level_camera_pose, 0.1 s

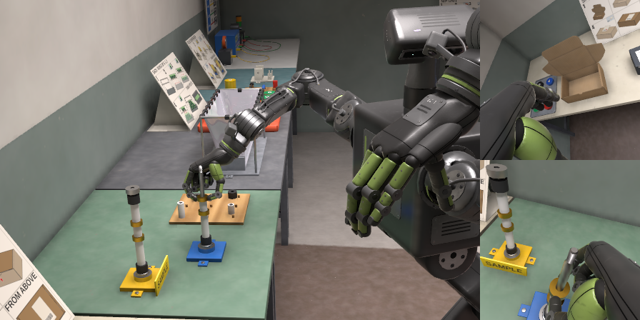R -123 607 1349, -10 90 -43, -97 1 24, 13, tips 18 27 110, 16 65 114, 6 45 64, -10 43 56, -22 42 51. L 171 300 618, 0 100 0, 96 0 27, 96, tips 15 12 123, 21 -106 124, 4 -106 125, -13 -107 122, -28 -104 102. Base. Camera 757, -2 35 94, 100 5 0
R469652587490590457403501524013t500500500i500500500m500500500r500500500l500500500 L543575404500600500596500527096t500500500i500500500m500500500r500500500l500500500 B500500500

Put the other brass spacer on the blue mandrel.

R469652587490590457403501524058t497467514i498535511m500500508r500498507l501499503
